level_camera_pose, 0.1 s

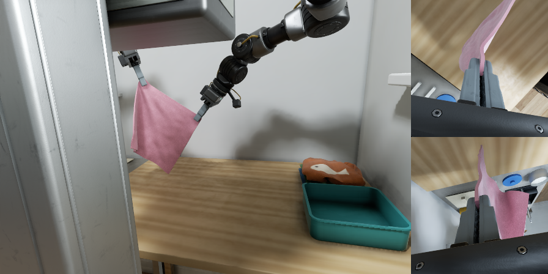R -34 132 853, -61 77 19, -29 0 -96, 3. L -229 -1 889, 33 94 -1, 24 -9 -97, 3. Base. Camera 388, -1 24 97, 100 5 0
R492533463439577519471500404003 L443500472533594499524491403003 B500500500

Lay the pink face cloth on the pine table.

R496531465444581517471500404000 L445502475538593498516492402000
